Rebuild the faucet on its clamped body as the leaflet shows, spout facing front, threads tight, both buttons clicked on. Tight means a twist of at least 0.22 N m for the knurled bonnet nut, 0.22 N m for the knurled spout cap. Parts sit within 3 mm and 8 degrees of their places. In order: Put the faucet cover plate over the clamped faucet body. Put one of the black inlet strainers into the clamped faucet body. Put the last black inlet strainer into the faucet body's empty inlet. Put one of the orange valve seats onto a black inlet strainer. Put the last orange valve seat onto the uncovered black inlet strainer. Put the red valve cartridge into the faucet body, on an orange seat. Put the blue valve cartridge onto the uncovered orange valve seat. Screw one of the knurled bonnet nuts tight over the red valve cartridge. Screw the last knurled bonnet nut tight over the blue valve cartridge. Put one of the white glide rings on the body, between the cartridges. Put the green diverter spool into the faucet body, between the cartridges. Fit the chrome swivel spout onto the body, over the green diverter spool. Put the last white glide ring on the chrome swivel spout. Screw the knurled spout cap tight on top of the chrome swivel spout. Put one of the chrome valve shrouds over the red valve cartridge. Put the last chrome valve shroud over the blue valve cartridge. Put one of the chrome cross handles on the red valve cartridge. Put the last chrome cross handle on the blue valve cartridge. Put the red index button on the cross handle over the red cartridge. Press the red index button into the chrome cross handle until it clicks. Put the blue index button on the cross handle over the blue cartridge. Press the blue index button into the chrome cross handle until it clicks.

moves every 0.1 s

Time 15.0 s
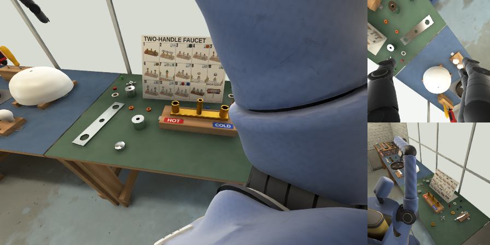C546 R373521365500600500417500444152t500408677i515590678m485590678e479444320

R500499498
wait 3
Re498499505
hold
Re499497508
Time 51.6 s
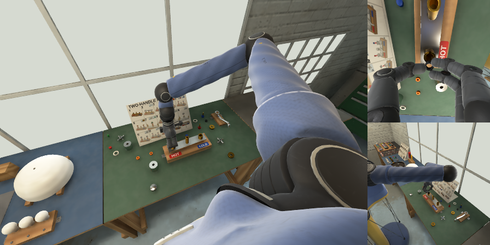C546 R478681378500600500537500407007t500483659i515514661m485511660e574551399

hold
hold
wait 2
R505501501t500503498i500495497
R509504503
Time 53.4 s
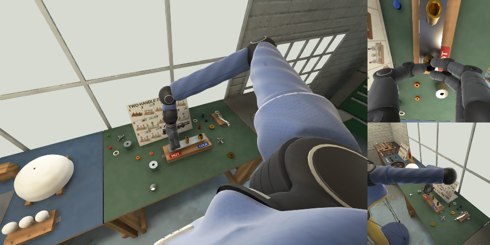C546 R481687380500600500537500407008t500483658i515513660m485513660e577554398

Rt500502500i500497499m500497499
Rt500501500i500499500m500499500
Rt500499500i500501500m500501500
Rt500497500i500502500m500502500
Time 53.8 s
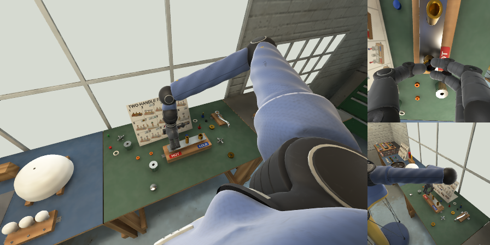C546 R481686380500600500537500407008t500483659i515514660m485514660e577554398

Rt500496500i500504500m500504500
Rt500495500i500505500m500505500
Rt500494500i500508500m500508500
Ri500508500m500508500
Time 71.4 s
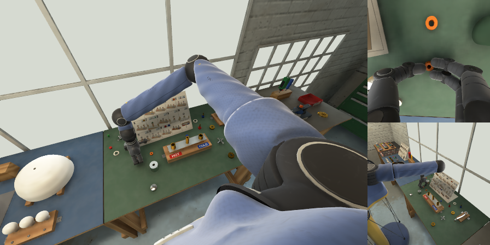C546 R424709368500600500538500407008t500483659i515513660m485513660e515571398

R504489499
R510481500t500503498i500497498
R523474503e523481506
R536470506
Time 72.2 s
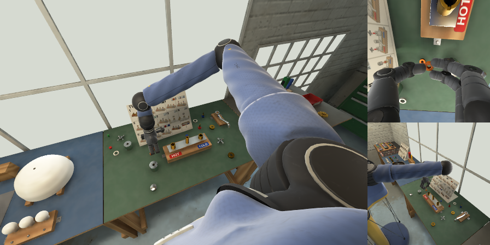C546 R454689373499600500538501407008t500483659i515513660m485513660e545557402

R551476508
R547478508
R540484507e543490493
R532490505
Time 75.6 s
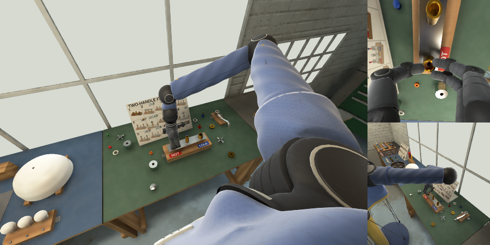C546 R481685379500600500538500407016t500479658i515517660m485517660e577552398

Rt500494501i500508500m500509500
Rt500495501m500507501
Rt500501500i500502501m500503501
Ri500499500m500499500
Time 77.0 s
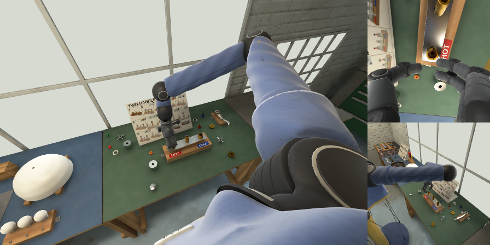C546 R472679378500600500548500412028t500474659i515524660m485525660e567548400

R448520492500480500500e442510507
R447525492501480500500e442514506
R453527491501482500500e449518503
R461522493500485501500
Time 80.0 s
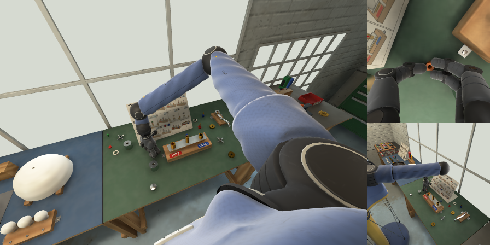C546 R444707376500600500579500439007t500484660i515513661m485514661e533564401

Rt500499499i500494499m500494499
Ri500494499m500493499
Rt500504498i500498498m500498498
R499499499t500506497i500498498m500498497
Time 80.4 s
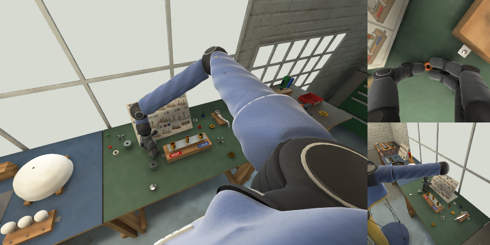C546 R444707376500600500579500439007t500481660i515510661m485511661e533564401

hold
R500493499m500497498
R501484498
R505471498500501500500
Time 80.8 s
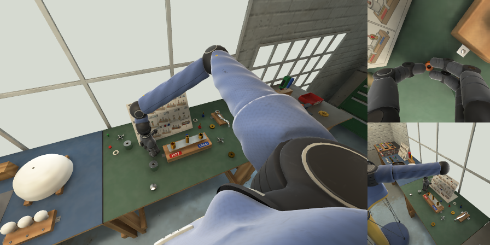C546 R444704376500600500579500438007t500482659i515512661m485512661e534562401

R512459497500502500500
R524454497500504500500
R538458495499507500500
R548465495499509500500e551478497
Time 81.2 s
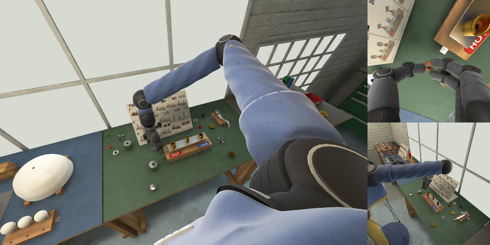C546 R455686375499600500575501433007t500482659i515512661m485512661e549553402

R555473496500509499500
R557479498500510499500
R558483501499511499500
R559484506499511499500e568495483
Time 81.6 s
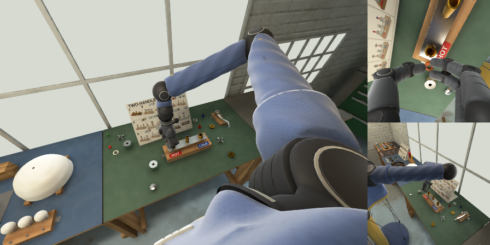C546 R479676375499600500564501423007t500482659i515512661m485512661e576547398

R558487511500511499500e565495480
R556490518500511499500e564498477
R555493524500511499500
R551498528500510499500
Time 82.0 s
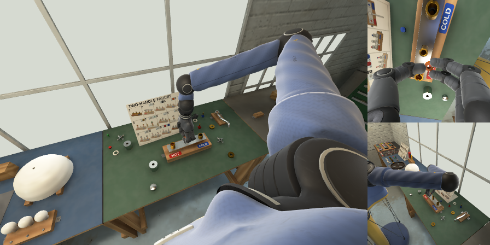C546 R504673384499600500550501413007t500482659i515512661m485512661e604546388

R547501530500509499500
R540507527500508499500
R529513519500507499500
R518515511e511504493
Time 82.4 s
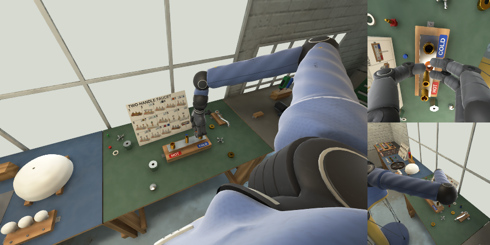C546 R521676395499600499539500408007t500482659i515512661m485512661e619550379

R508513505501502499500
R501507501501501500500
R500502499
hold
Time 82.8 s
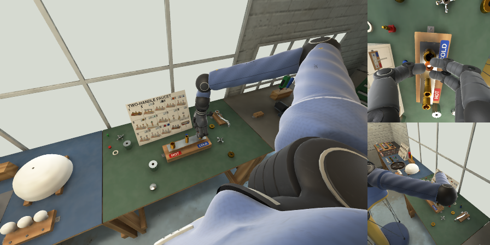C546 R523680397500600500537500407007t500482659i515512661m485512661e621550379

R500499498
hold
hold
R499498499
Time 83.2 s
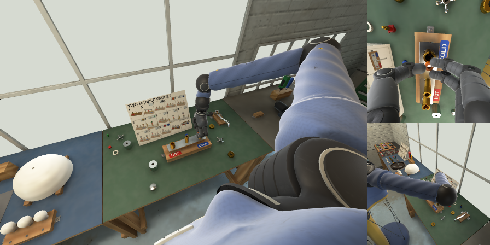C546 R523680397500600500537500407007t500482659i515512661m485512661e620550379

R498498499
hold
hold
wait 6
R504501500
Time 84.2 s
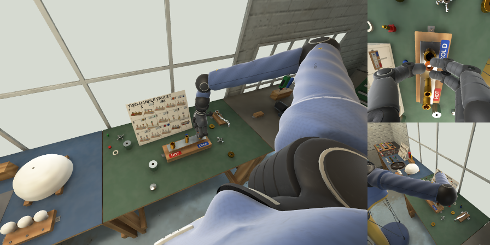C546 R523680397500600500537500407007t500482659i515512661m485512661e620550379

R509503501
R510503501
R508502501
R504503500
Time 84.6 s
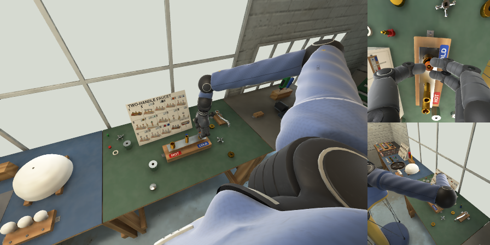C546 R527682398500600500537500407007t500482659i515512661m485512661e623551377

R500504499
R499505498
R500505498
hold
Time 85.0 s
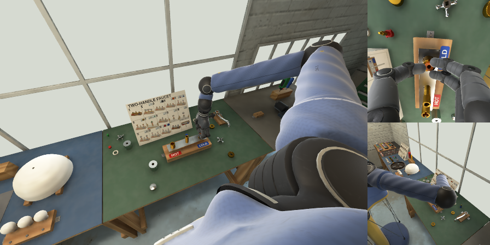C546 R527685398500600500537500407007t500482659i515512661m485512661e623552377

R500500498
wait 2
Rt500504498i500498498m500498498
Rt500500499i500503499m500502499
Rt500496500i500508500m500507500
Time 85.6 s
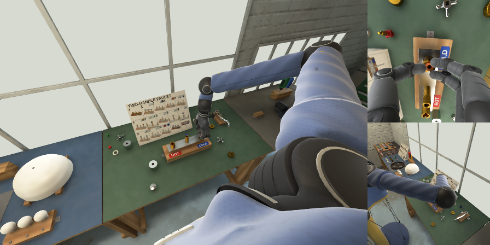C546 R527685398500600500537500407008t500483658i515513660m485513660e623552377

Rt500494501i500509500m500509500
Rt500494501i500509500m500509500
Rt500495501i500507501m500507501
Rt500496501i500503501
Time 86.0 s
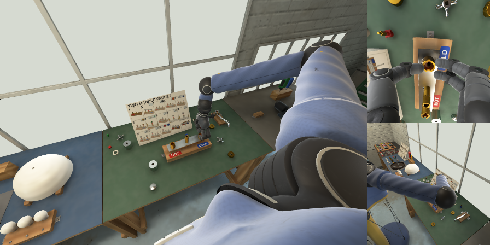C546 R527685398500600500537500407023t500477658i515523660m485523660e623552377

Ri500499500m500500501
Rt500497501m500498500
Rt500501500
hold
hold
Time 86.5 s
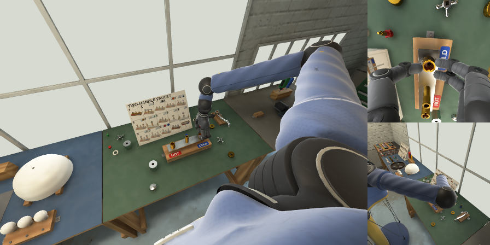C546 R527685398500600500537500407023t500476659i515522660m485522661e623552377

hold
hold
hold
R501498498
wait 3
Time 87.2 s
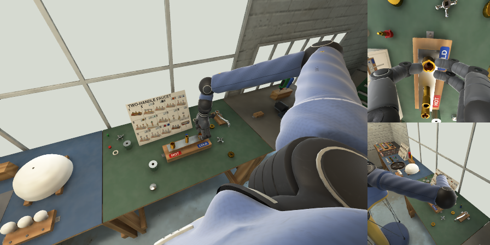C546 R527685398500600500537500407023t500476659i515522660m485522661e623552377

R501489500500501500500t500497499i500503500m500503499
R503480503500503500500
R508483510500507500500m500503500
R510493519500512500500t500499500
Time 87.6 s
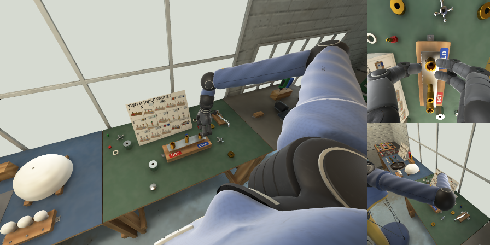C546 R530679402499600500530500405029t500473658i515524660m485524660e626551375

R505502534500519499500e494497505
R499507547500524499500
R493510553500526500500
R491513553501527500500
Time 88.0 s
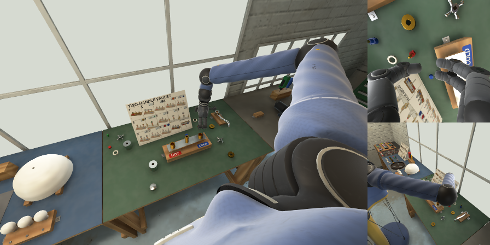C546 R529684422500600499494499400029t500473658i515525660m485525660e619551379

R492513544501523500500e473505516
R493513533501517500500e476503514
R496512519501510500500e485507509
R499510507502505500500e493506504
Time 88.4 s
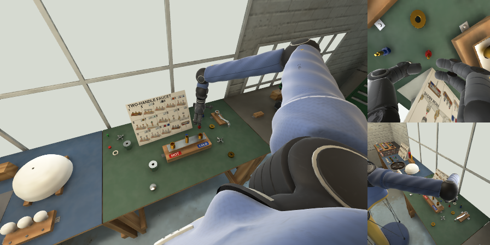C546 R527690435500600499472499404029t500473658i515525660m485525660e610553385

R499505500e498503502
R499500499501500500500e499503502
Re499504501
hold
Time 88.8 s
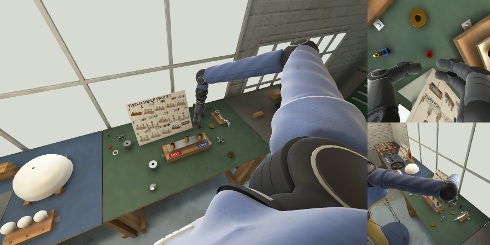C546 R527691436500600500471500404029t500473658i515525660m485525660e609554385

hold
hold
R505504497
R510509495
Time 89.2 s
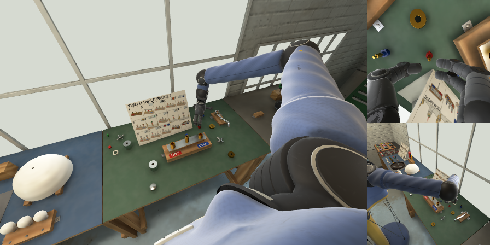C546 R528693435500600500471500404029t500473658i515525660m485525660e610554385

R509513496
R503516498
R500520499
R499521499
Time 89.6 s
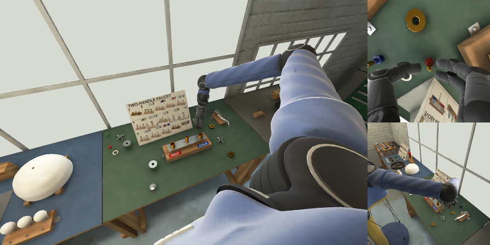C546 R530701435500600500471500404029t500473658i515525660m485525660e609557385

R499517498e492506504
R500511498
R500504498
R500500498
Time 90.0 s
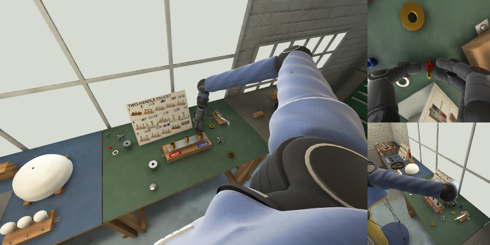C546 R530706435500600500471500404029t500473658i515525660m485525660e607559386

hold
hold
Rt500506500i500495500m500495500
hold
Ri500495500m500495500
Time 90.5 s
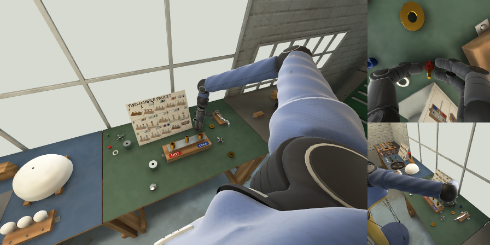C546 R530706435500600500471500404022t500477658i515521660m485522660e607559386

Rt500503500i500495500m500495500
R500498499500501500500i500495500m500495500
Rt500503500i500495500m500495500
Rt500503500i500495500m500495500
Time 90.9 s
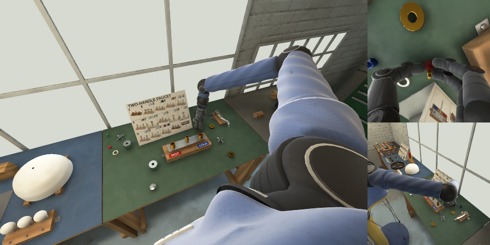C546 R530706435500600500470500405013t500480658i515516660m485516660e607559386

Rt500504500i500495500m500495500
Rt500501500i500498500m500498500
Rt500501499i500499499m500499499
Rt500503498i500498498m500497498
Rt500504497i500497497m500496497
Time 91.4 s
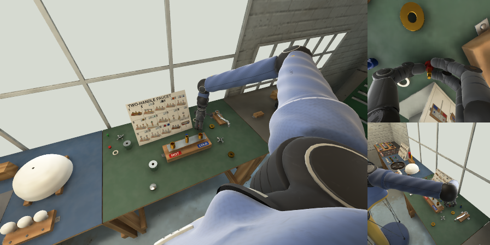C546 R530706435500600500470500405009t500482658i515514660m485514661e607559386

R500493498
R499484498
R498471497500499500500i500497499
R496459495500498500500t500504498
